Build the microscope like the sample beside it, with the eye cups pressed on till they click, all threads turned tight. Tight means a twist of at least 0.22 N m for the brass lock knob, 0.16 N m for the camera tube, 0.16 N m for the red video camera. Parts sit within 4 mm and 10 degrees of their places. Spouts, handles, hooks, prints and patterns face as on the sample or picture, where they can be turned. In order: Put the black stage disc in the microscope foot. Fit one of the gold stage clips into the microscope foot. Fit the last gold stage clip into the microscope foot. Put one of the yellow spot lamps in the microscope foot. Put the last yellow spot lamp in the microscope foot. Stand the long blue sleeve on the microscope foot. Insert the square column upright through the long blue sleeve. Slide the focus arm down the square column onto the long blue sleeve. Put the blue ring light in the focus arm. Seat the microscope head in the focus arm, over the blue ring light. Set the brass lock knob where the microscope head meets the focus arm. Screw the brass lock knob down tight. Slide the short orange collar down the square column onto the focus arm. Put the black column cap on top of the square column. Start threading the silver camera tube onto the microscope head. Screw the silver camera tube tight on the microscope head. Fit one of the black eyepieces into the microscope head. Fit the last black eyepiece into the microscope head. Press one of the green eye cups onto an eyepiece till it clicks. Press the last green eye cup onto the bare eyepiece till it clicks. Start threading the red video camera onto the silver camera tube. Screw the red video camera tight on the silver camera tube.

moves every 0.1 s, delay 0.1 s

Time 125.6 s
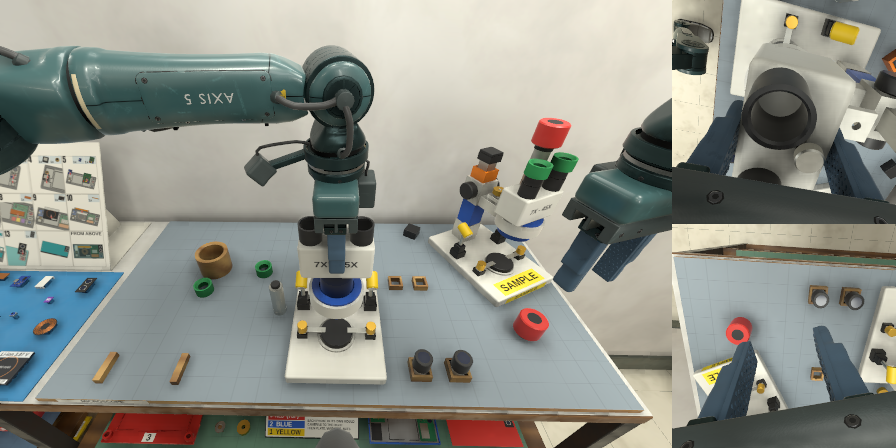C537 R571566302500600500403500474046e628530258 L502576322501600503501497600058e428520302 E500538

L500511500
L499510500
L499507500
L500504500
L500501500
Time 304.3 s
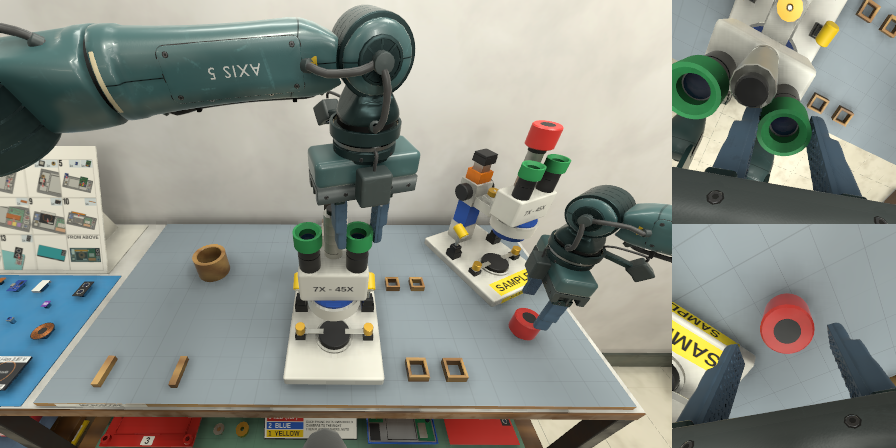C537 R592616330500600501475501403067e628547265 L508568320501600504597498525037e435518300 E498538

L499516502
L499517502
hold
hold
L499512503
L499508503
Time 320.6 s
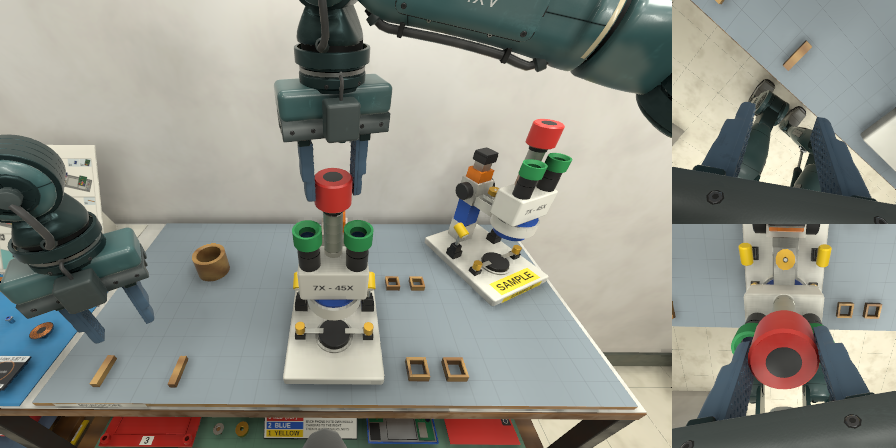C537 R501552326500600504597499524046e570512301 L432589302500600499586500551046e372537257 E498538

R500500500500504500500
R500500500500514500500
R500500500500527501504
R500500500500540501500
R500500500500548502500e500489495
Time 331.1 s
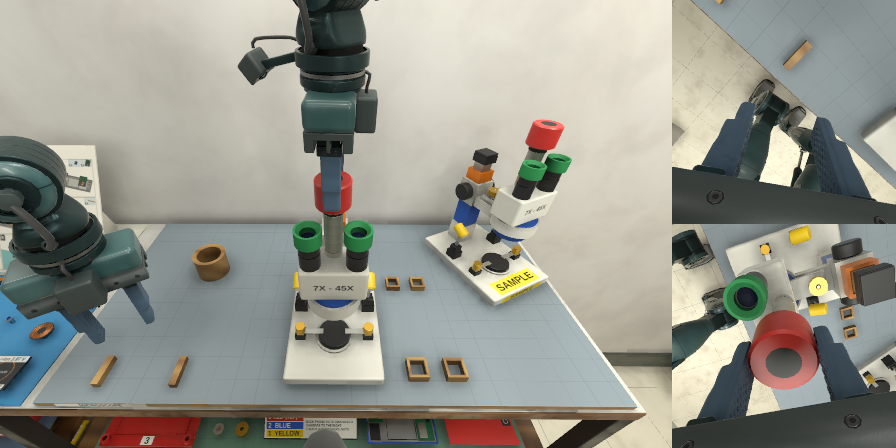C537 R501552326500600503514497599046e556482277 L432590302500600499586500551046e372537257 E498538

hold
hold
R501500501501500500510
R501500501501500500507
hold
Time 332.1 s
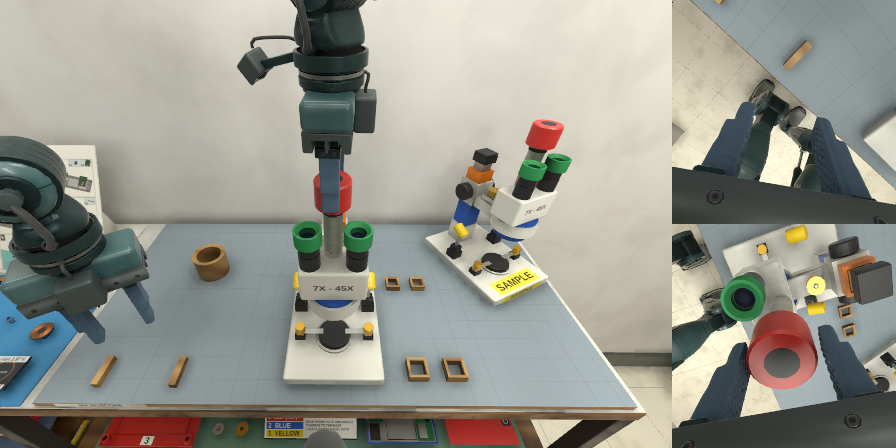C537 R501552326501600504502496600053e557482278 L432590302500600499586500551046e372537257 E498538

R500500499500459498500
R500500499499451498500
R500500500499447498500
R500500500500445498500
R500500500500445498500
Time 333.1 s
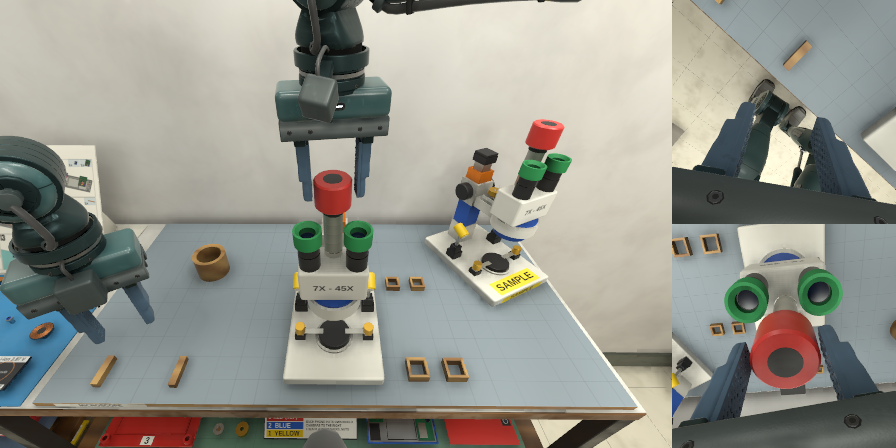C537 R501552326501600504405502469053e567496291 L432590302500600499586500551046e372537257 E498538

R500501499500445498500
R500500499500444498500
R500500500499444498500
R500500500500445497500e501511507
R500500500500444497500
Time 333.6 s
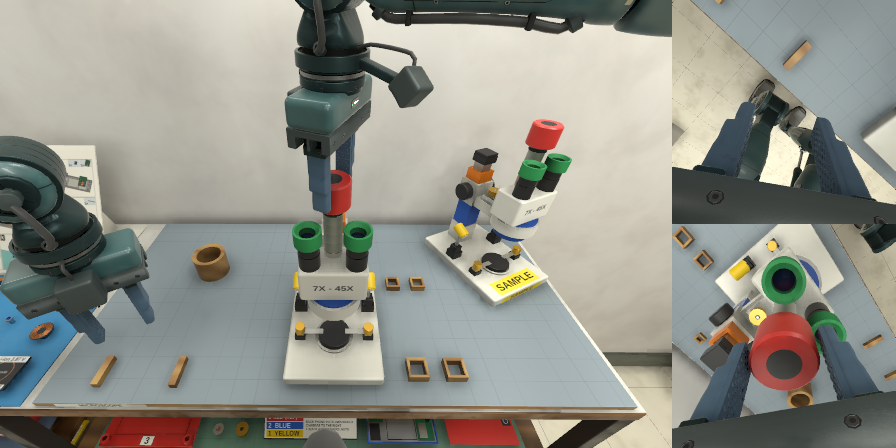C537 R501552326501600504477504403053e569502295 L432590302500600499586500551046e372537257 E498538

R499500500500444498500
R500500500499445498500e501510506
R500500500499445498500
R500500500500445498500
R500500500500444498500
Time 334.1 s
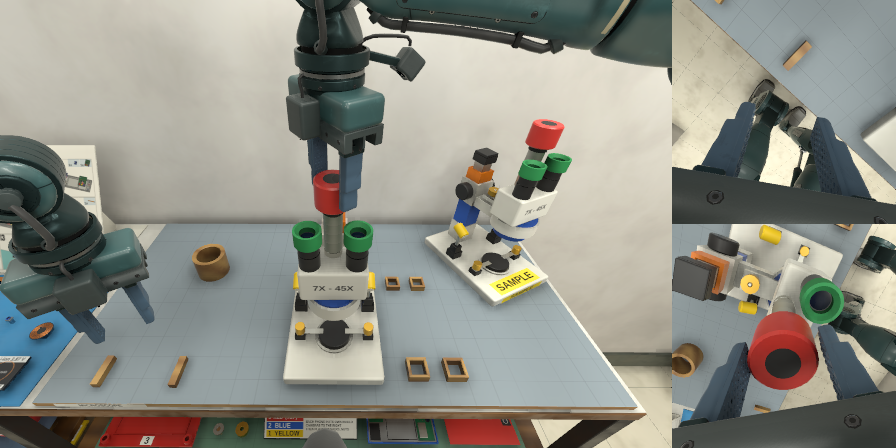C537 R501552326500600504571503429053e570508299 L432589302500600499586500551046e372537257 E498538

R500500500500444497500
R500501500500444497500e499508504
R499501500500446498500
R500500499500451498500
R500500500500462498500
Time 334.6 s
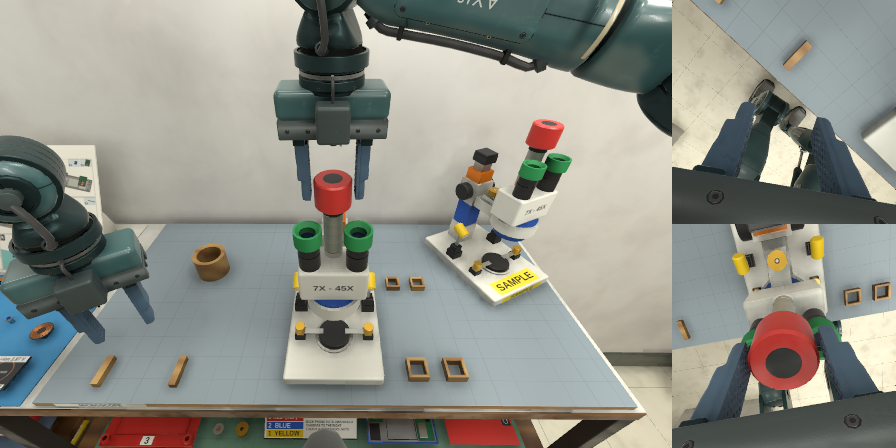C537 R501552326501600504598499520053e570513301 L432589302500600499586500551046e372537257 E498538

R500500500500480499500
hold
hold
R500500500500500500485
hold
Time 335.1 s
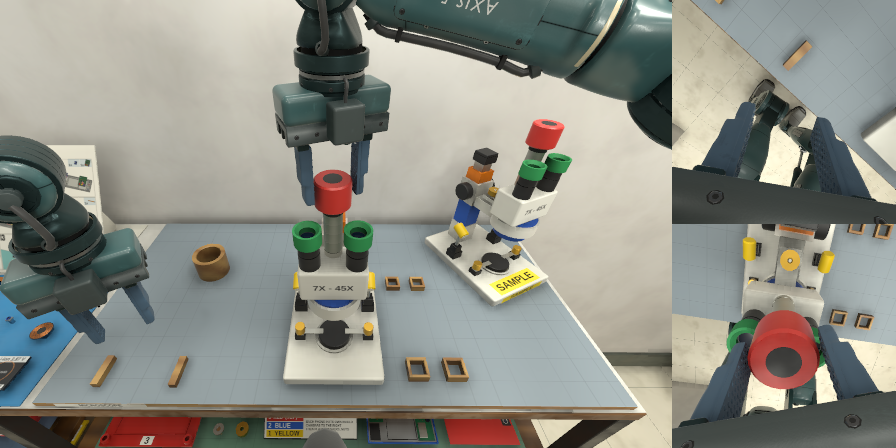C537 R501552326501600504593498537052e570514302 L432589302500600499586500551046e372537257 E498538

hold
hold
R500500500500505500500
R500500500500515501500
R500500500500528501500
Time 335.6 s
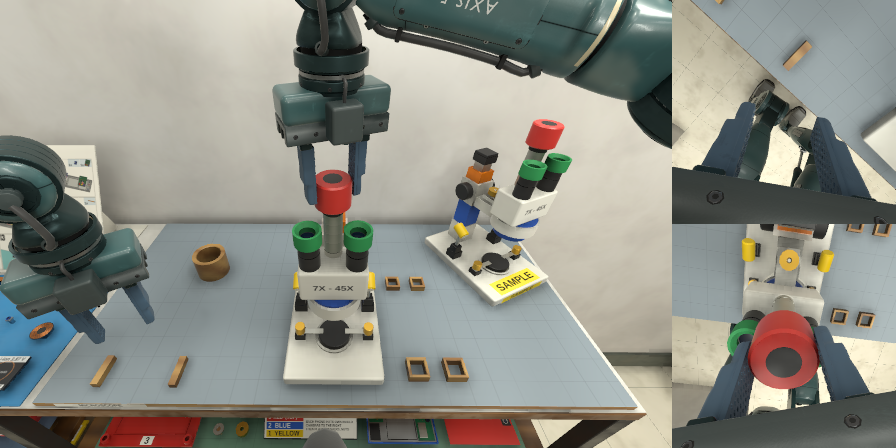C537 R501552326501600504596498528046e570514302 L432589302500600499586500551046e372537257 E498538

R500500500500541502500e501491496
R500500500500550502500
R500500500500554502500
R500500500500555503500
R500500501500555503500e501488494
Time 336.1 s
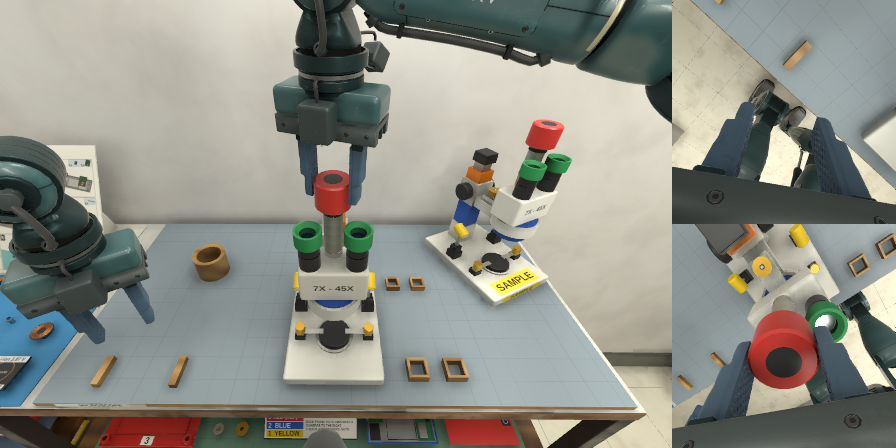C537 R501552326501600504583501444046e570509300 L432590302500600499586500551046e372537257 E498538

R500500501501555503500
R500500500501555502500
R500500501501556502500
R500500501501555503500
R501500501502555502500e500486491
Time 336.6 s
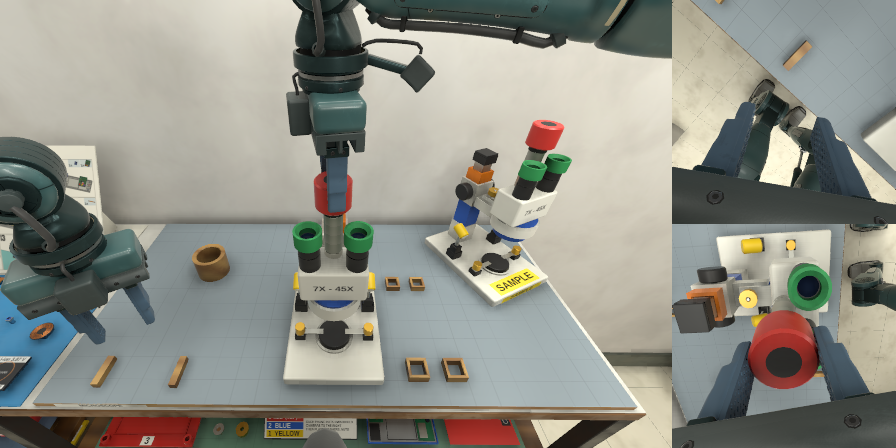C537 R501553326501600503496503400046e569504297 L432590302500600499586500551046e372537257 E498538

R501500501502555502500
R500500501502555502500
R500500501502555502500
R501500501502555502500e496485489
R501500500501555501500
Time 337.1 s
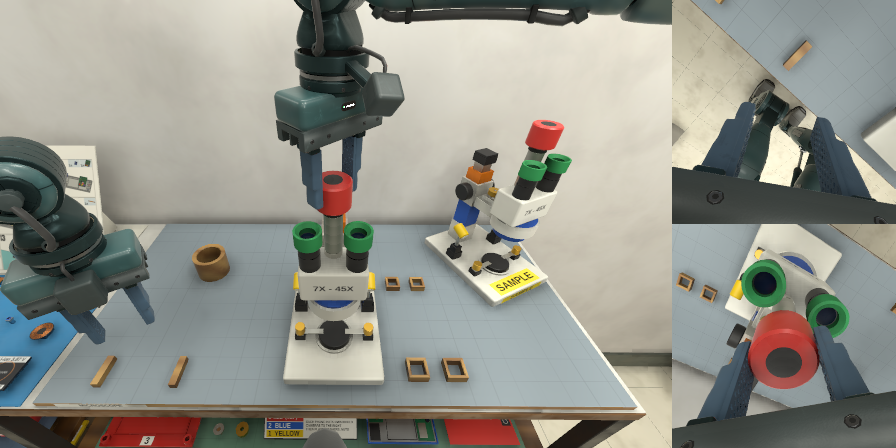C537 R501552326500600503413501450046e568497292 L432590302500600499586500551046e372537257 E498538

R500500500501555501500
R500500500501556501500
R501500501501555501500e492484487
R501500501501555501500
R501500500501555501500
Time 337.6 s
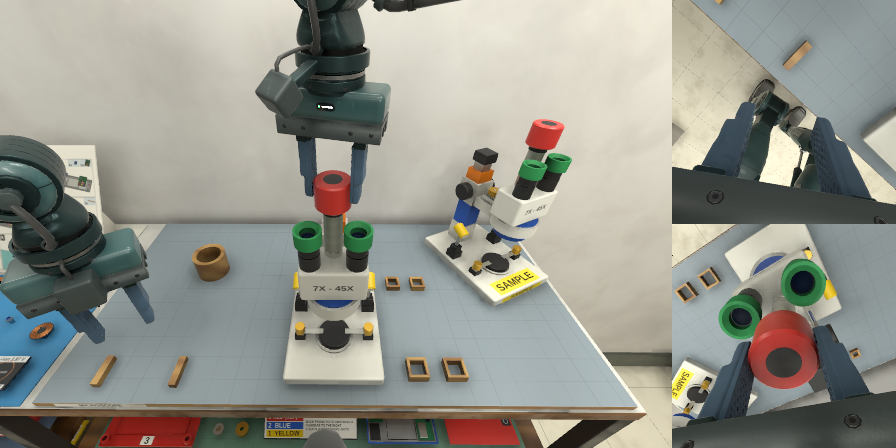C537 R501552326500600503412498547046e565490287 L432590302500600499586500551046e372537257 E498538

R501500500501555501500
R500500501501554501500
R500500501501554501500
R501500501501550501500
R501500501501540501500e488489486
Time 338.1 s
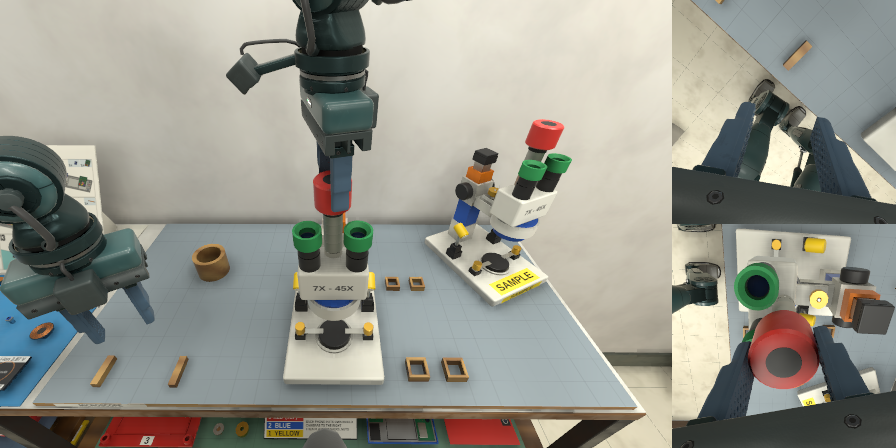C537 R501552326500600503490497599046e559484280 L432590302500600499586500551046e372537257 E498538

R501500501501528500500
R500500501501514500500
hold
hold
hold
R500500501501500499510
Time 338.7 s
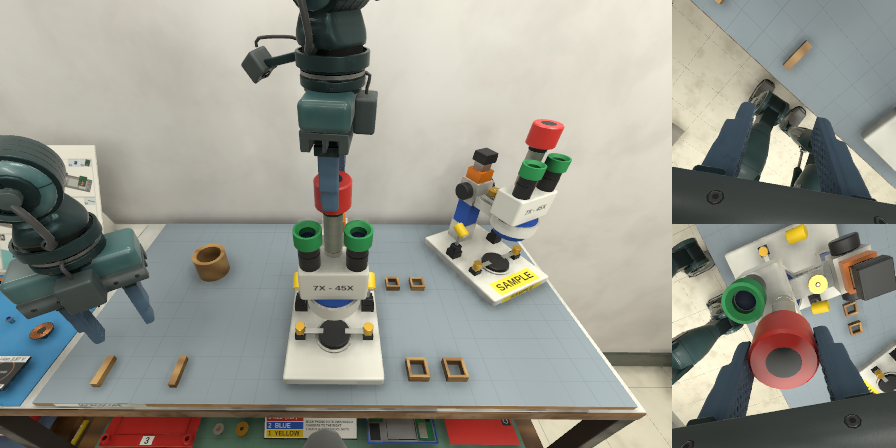C537 R501552326500600503516497599046e557482278 L432589302500600499586500551046e372537257 E498538

R501500501501500499507
hold
hold
R499500500501497500500
R499500500500491500500
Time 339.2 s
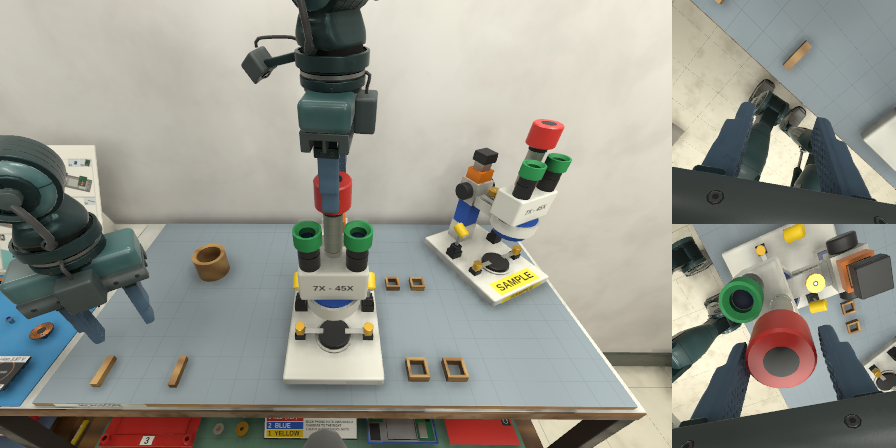C537 R501552326501600504514496599053e557482277 L432589302500600499586500551046e372537257 E498538

R500500499500482499500
R500500500500470499500
R500500500499459498500
R500500500499451498500
R500500500500446498500
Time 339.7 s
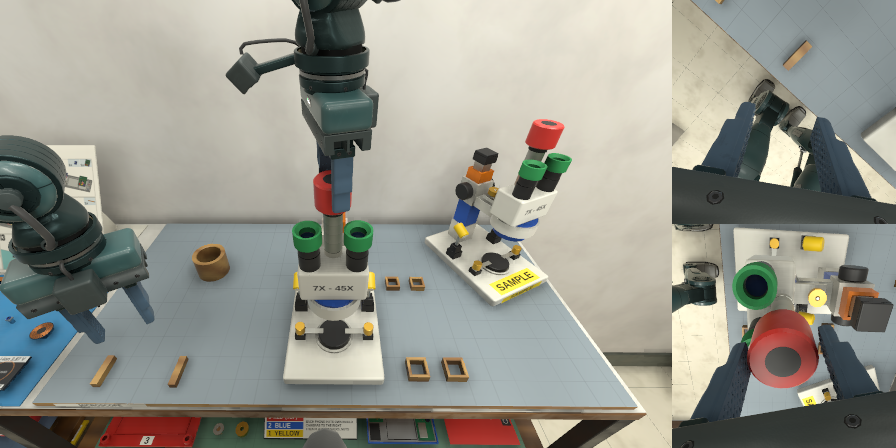C537 R501552326501600504455497589053e561486282 L432589302500600499586500551046e372537257 E498538

R500500500500445498500
R500500500500445497500
R500500500500445497500
R500500500499445498500e507511510
R500501500499444498500
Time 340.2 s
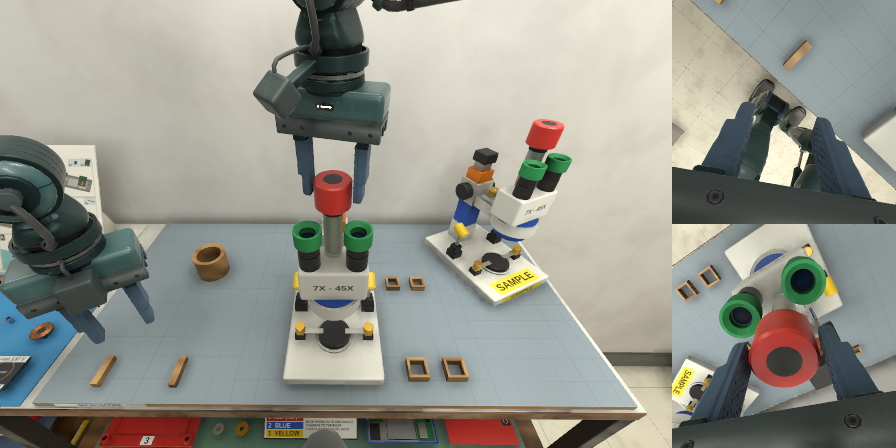C537 R501552326501600504400500509053e566493289 L432590302500600499586500551046e372537257 E498538

R500501499500445498500
R500500499500444498500
R500500500500444498500
R499500500500444497500
R499500500500445497500e501510506
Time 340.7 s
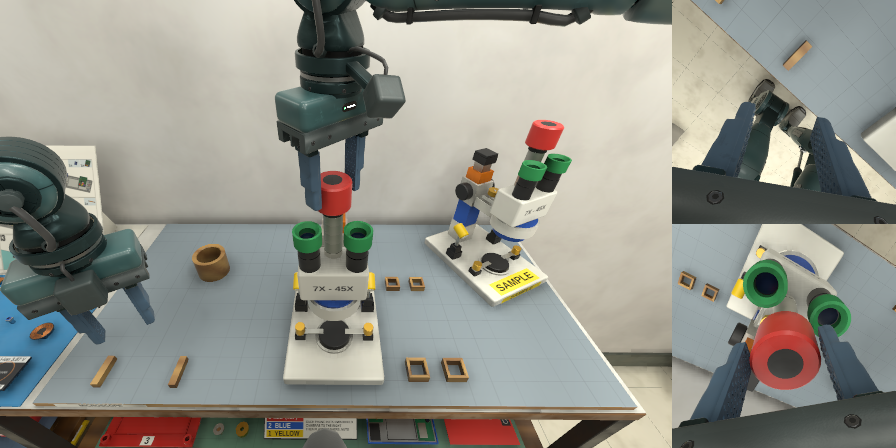C537 R501553326501600504440504420053e569500294 L432590302500600499586500551046e372537257 E498538

R500500500499445498500
R501500500499445498500
R500500500500445498500
R500500500500444498500
R500500500500444498500e500509505
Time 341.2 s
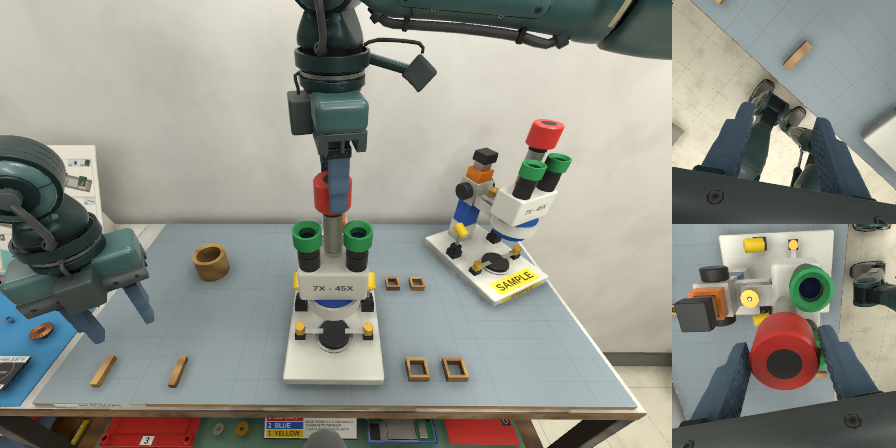C537 R501552326500600504537504407053e570507298 L432589302500600499586500551046e372537257 E498538

R500500500500445498500
R500501499500445497500
R499501500500444497500
R499500500499444498500
R500500500499447498500e500507504
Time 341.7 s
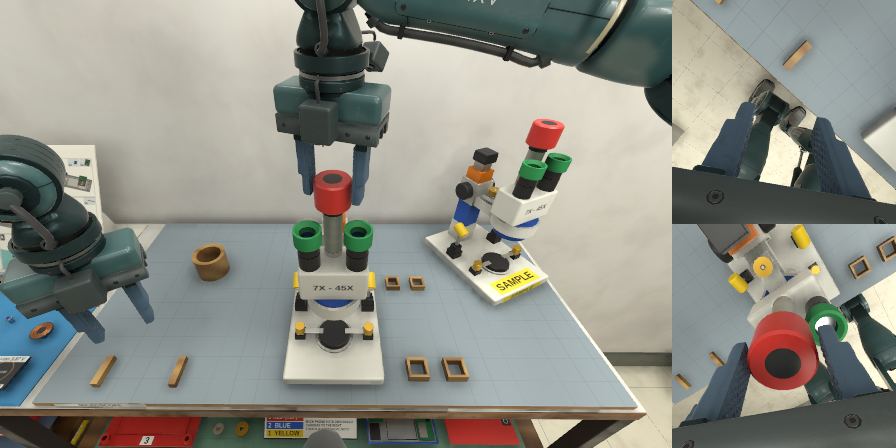C537 R501552326500600504599500483053e570512301 L432589302500600499586500551046e372537257 E498538

R501500500500452498500
R500500500500462499500
R500500500500480499500
R500500500
hold
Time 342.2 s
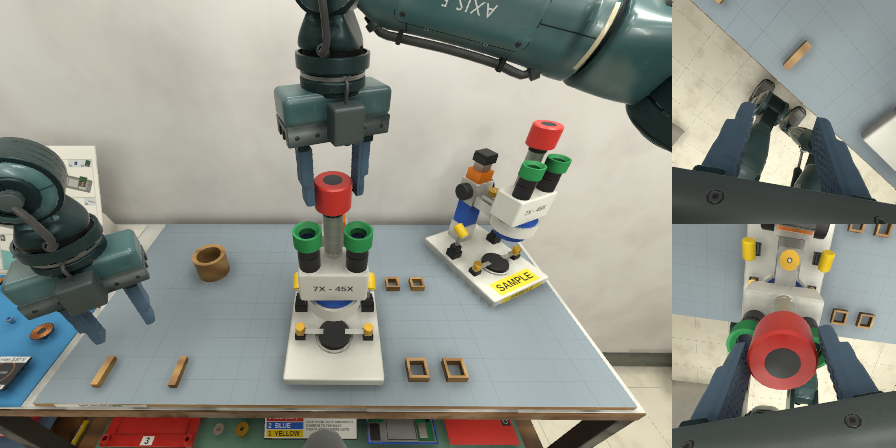C537 R501553326501600504593498536053e570515302 L432590302500600499586500551046e372537257 E498538

R500500500500500500485
R500500500
hold
hold
R500500500500504500500
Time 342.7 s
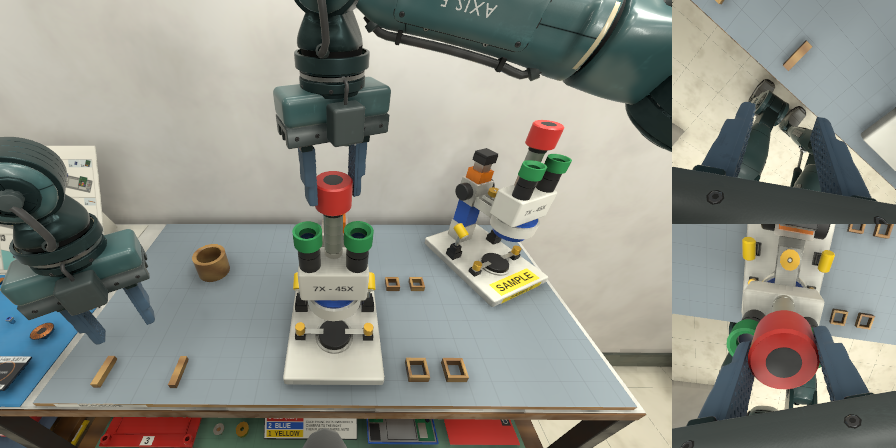C537 R501553326501600504593498536046e570515302 L432590302500600499586500551046e372537257 E498538

R500500500500514501500
R500500500500527501504
R500500500500540502500
R500500500500549502500e501490495
R500500500500553502500
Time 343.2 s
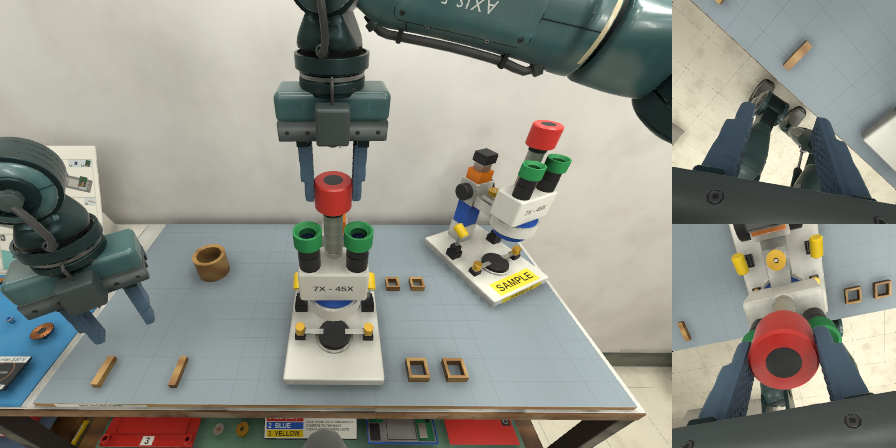C537 R501553326501600504598500481046e570512301 L432590302500600499586500551046e372537257 E498538

R500500500501553502500
R500500501501553502500
R500500501501553502500e500489494
R500500501501554502500
R500500501501554502500
